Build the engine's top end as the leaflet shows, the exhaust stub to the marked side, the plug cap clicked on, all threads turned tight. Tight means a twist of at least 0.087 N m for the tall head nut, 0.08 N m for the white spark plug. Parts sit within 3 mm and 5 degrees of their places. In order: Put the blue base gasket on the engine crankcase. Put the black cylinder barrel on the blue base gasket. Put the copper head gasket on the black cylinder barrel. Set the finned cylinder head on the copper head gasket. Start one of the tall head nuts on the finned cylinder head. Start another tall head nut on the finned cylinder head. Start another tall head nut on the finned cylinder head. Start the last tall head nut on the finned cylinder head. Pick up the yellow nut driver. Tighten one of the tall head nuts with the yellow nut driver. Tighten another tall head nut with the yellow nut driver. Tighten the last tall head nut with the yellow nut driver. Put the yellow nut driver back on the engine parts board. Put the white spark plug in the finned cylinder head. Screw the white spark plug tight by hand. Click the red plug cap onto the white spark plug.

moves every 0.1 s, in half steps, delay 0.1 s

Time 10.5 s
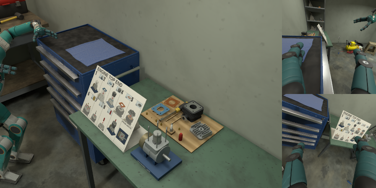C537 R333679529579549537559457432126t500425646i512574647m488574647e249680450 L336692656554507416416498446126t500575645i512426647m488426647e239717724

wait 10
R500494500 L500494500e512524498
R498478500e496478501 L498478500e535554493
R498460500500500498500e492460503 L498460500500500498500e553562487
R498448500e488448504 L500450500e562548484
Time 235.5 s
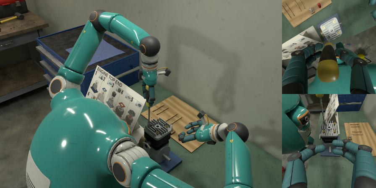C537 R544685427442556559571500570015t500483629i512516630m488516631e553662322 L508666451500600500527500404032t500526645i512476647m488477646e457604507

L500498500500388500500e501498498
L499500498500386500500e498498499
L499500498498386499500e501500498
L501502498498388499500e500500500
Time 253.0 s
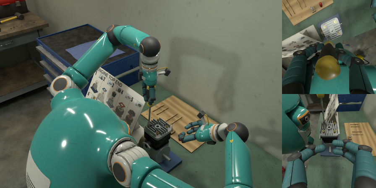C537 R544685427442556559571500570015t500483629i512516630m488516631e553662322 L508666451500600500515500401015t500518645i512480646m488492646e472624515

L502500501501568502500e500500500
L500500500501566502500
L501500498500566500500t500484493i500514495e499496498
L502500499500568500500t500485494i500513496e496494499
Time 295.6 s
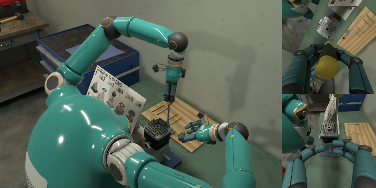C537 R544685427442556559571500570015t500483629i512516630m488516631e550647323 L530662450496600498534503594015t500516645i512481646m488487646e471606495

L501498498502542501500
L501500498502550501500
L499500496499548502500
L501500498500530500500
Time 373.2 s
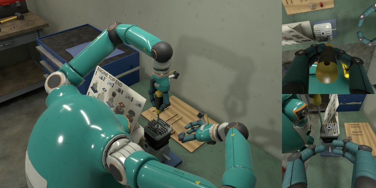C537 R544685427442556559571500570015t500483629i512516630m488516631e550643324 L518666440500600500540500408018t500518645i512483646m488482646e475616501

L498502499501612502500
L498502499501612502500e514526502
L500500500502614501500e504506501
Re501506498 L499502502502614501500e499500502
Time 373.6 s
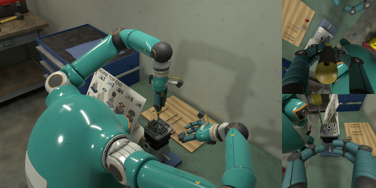C537 R544685427442556559571500570015t500483629i512516630m488516631e550643324 L517665440500600500460499409018t500517645i512483646m488482646e479623503

L499502502501612502500e499502502
L499500502501612502500e498498499
L500500500502614501500e500500500
L500500500500614500500e499500502
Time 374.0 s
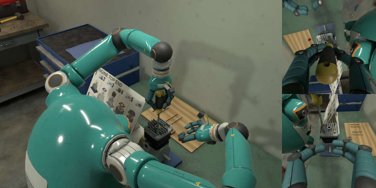C537 R544685427442556559571500570015t500483629i512516630m488516631e550644324 L517666440500600500405500469018t500517645i512483646m488482646e479622503

L499500502501612502500e501504502
L499500502501612502500e498498499
L500500500501612502500
L500500500502606501500
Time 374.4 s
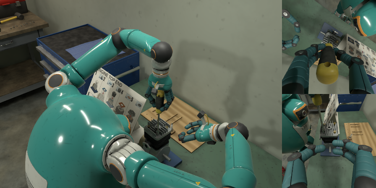C537 R544685427442556559571500570015t500483629i512516630m488516631e550644324 L517665441500600500413500549018t500518645i512483646m488482646e479623503

L502502501500568500500
hold
hold
hold
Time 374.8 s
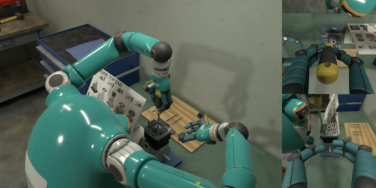C537 R544685427442556559571500570015t500483629i512516630m488516631e550644324 L517666441500600500439500579018t500518645i512483646m488482646e481626503

Lt500491497i500507498m500507498
L500500500500492500500t500501500i500501500m500501500
L500500500500454500500t500501500i500499500m500499500e490480499
L500500500500412500500t500502500i500497500m500497500
L498500499499390498500t500503500i500496500m500496500
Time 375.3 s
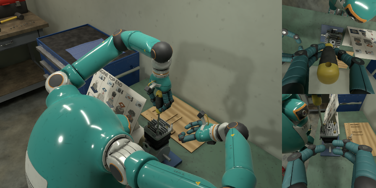C537 R544686427442556559571500570015t500483629i512516630m488516631e550644324 L517666441500600500423500563022t500520645i512482647m488480647e480625503

L498500499499386498500t500504500i500494500m500495500
L500498500498388499500t500504500m500497500e479464494
L501500498498388499500
L501498498499388498500
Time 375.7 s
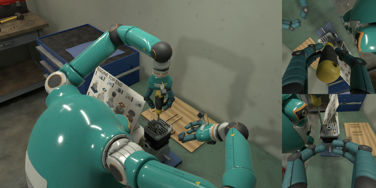C537 R544685427442556559571500570015t500483629i512516630m488516631e550644324 L517666440499600500401500486031t500524645i512477647m488476647e476618502

L500500500499388498500
L500498500498388499500e477464487
L501500498498386499500
L502498499499386498500
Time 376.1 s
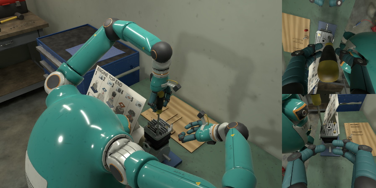C537 R544685427442556559571500570015t500483629i512516630m488516631e550644323 L517666440499600500444500417032t500525645i512476647m488476647e472611500

L502500501499388498500e476466482
L500498500499388498500
L500498500498388499500
L500500500498388499500e474466474
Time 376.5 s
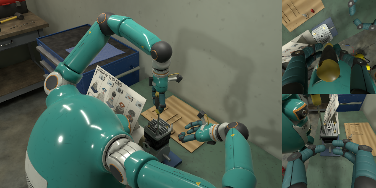C537 R544685427442556559571500570015t500483629i512516630m488516631e550644323 L517666440500600500524500403032t500525645i512476647m488476647e467603496

L502500501498388499500
L500498500499388498500
L500498500499388498500e483478478
L500498500498388499500e491490489
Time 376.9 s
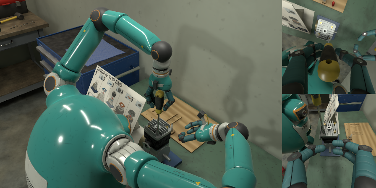C537 R544685427442556559571500570015t500483629i512516630m488516631e550644324 L518666440500600500588500452032t500525645i512476647m488476647e462597490

L501500502498388499500e500500500
L499502502498388499500e500500500
L499500502498386499500e497496497
L500500500498386499500e499498498
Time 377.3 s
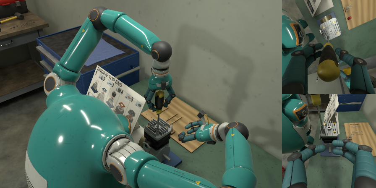C537 R544685427442556559571500570015t500483629i512516630m488516631e550643324 L518666441500600500594500533032t500525645i512476647m488476647e461595489

L500500500498388499500t500496500i500504500m500504500e503504503
L500500500498388499500t500495500i500505500m500505500e501502502
L499500502498388499500t500495500i500505500m500505500e499498498
L498498499498388499500t500495500i500505500m500505500e495494494
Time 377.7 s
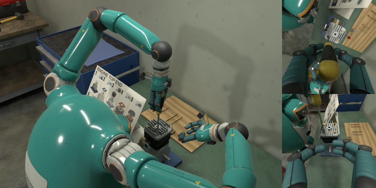C537 R544686427442556559571500570015t500483629i512516630m488516631e550643324 L518666441500600500539500592025t500521645i512479647m488479647e461595489

L498500499498394499500t500498499i500502499m500502499
L500500500500434500500t500489496i500508497m500508497
L500500500500484500500t500481492i500514495m500514495
L500500500500542500500t500478490i500517494m500517494
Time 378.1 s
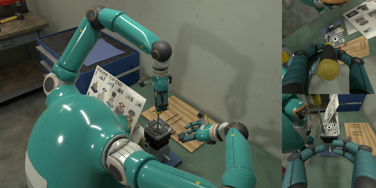C537 R544685427442556559571500570015t500483629i512516630m488516631e550644324 L518666441500600501481499598018t500518645i512482646m488482646e459593486

L500500500502588501500
L501500502502608501500i500517494
L502500501501612502500t500481491i500516494
L502500501502612501500m500515494
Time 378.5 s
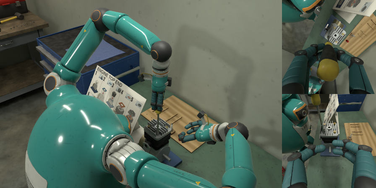C537 R544685427442556559571500570015t500483629i512516630m488516631e550644324 L518666441500600500542500591017t500517645i512483646m488483646e462597492

L500500500502612501500
L500502500502612501500t500482492i500515495m500514495
L501502498502614501500
L501502498502614501500
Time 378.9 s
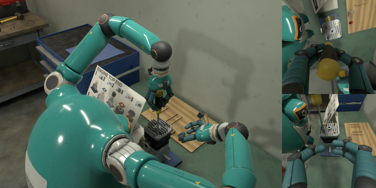C537 R544685427442556559571500570015t500483629i512516630m488516631e550643324 L518666441500600500595500530017t500517645i512483646m488483646e468605498

L500502500502612501500e514522508
L500502500502612501500t500483492
L501502498502612501500
L500502500502612501500
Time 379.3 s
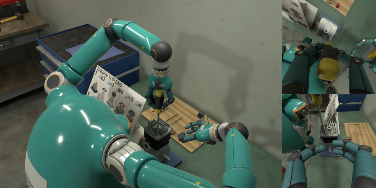C537 R544685427442556559571500570015t500483629i512516630m488516631e550644324 L518666440500600499586499449017t500517645i512483646m488483646e472611501

L500502500502612501500
L498502499501612502500
L498502499501612502500e518528503
L500502500502614501500
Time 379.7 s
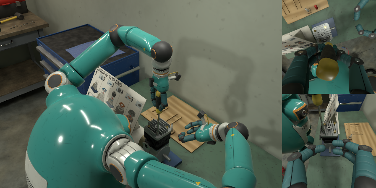C537 R544685427442556559571500570015t500483629i512516630m488516631e550644324 L517665440500600499521499402016t500517644i512483646m488483646e477619503

L500502500502614501500e508514500
L500502500502612501500e504506499
L498502499502612501500e504506501
L498502499501614502500e500502500
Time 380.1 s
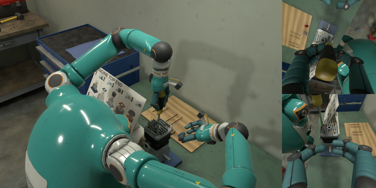C537 R544685427442556559571500570015t500483629i512516630m488516631e550644324 L518665440500600500450500413016t500517644i512483646m488483646e479622503

L499502502501614502500e500498500
Re501506498 L499502502501612502500e496492501
L499502502501612502500e499502502
L500502500502612501500e500500500
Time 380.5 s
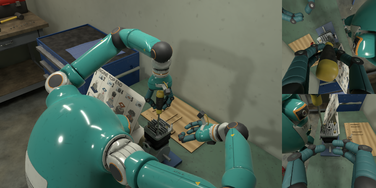C537 R544686427442556559571500570015t500483629i512516630m488516631e550644324 L517665441500600500401500489016t500517644i512483646m488483646e479622503

L500502500500614500500e502506501
L500502500501614502500
L502502501501606502500
L502502501501566502500
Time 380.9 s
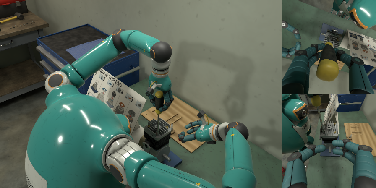C537 R544685427442556559571500570015t500483629i512516630m488516631e550644323 L517665440500600500425500566016t500517644i512483646m488483646e480624503

L499502502500524500500
hold
L500502500
Lt500487495i500511496m500510497
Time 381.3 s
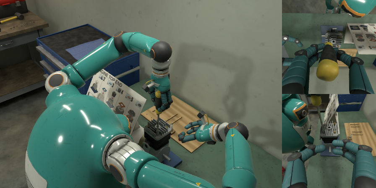C537 R544685427442556559571500570015t500483629i512516630m488516631e550644323 L517665441500600500439501579017t500517644i512483646m488483646e481627503

Lt500496499i500504499m500504499
L500502500502490501500t500501500i500499500m500499500
L498502499500452500500t500502500i500498500m500498500
L498502499500410500500t500503500i500497500m500497500e486472498
L500500500498390499500t500503500i500496500m500496500
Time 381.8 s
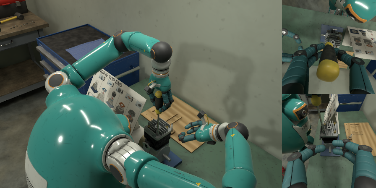C537 R544686427442556559571500570015t500483629i512516630m488516631e550644323 L517666441500600500423500563021t500519645i512481646m488481646e481626503

L501498498499388498500t500505500i500495500m500496500
L501500498499388498500e481464494
L500498500498388499500m500498500
L500498500498386499500
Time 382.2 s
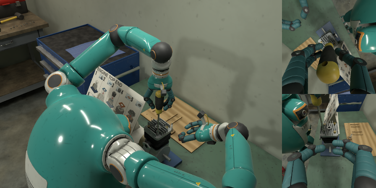C537 R544686427442556559571500570015t500483629i512516630m488516631e550644323 L517666440500600500401500485031t500524645i512476646m488477646e477619502

L501498498499386498500e480464490
L501498498499388498500
L500500500498388499500
L502500501498388499500e477464485
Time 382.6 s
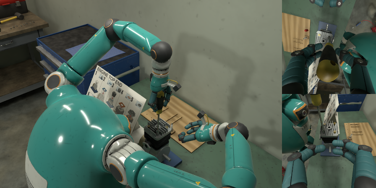C537 R544685427442556559571500570015t500483629i512516630m488516631e550644324 L517666440500600500444500417032t500525645i512476646m488476646e472612500

L502498501499388498500
L500498500499388498500
L500500500498388499500e477466479
L500500500498388499500
